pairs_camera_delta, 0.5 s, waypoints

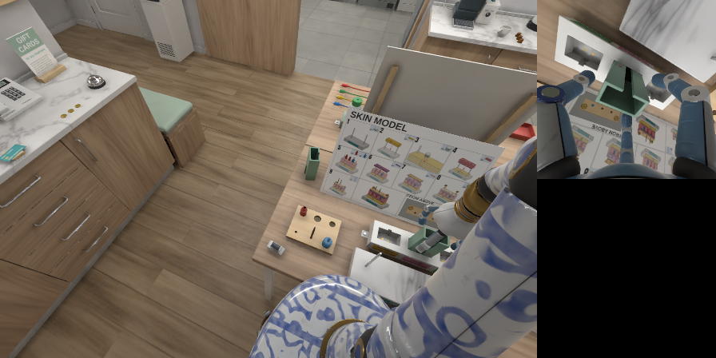R 442 159 643, 2 58 81, -91 -33 26, 86, tips 0 -57 147, 42 24 147, -41 25 147. Base. Camera 732, 0 -58 -81

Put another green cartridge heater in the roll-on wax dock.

position x=+0 y=-5 z=-7 grip=+11 thumb thumb_x=+0 thumb_y=+0 thumb_z=+0 index index_x=+7 index_y=+4 index_z=+0 middle middle_x=-7 middle_y=+3 middle_z=+0
